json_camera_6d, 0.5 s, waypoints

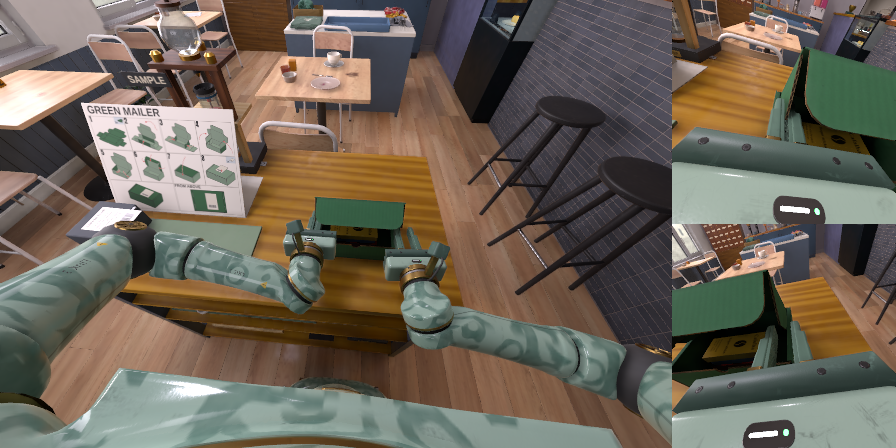R 160 22 529, 3 -64 77, 100 0 -4, 20. L -47 -19 572, 9 -66 74, 100 7 -6, 2. Base. Head 6 53. Camera 1347, 0 -61 -80
{"right": {"position": [0.160, 0.022, 0.529], "rotation": [-0.025, -0.770, -0.637, 0.999, 0.001, -0.041], "gripper": 0.020}, "left": {"position": [-0.047, -0.019, 0.572], "rotation": [0.015, -0.747, -0.665, 0.996, 0.071, -0.057], "gripper": 0.002}, "base": [0.000, 0.000, 0.000], "head": [0.099, 0.920]}

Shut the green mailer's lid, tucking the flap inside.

{"right": {"position": [0.194, 0.026, 0.503], "rotation": [-0.183, -0.825, -0.535, 0.950, -0.288, 0.120], "gripper": 0.020}, "left": {"position": [-0.048, -0.019, 0.573], "rotation": [0.011, -0.761, -0.649, 0.997, 0.060, -0.053], "gripper": 0.000}, "base": [0.000, 0.000, 0.000], "head": [0.099, 0.919]}
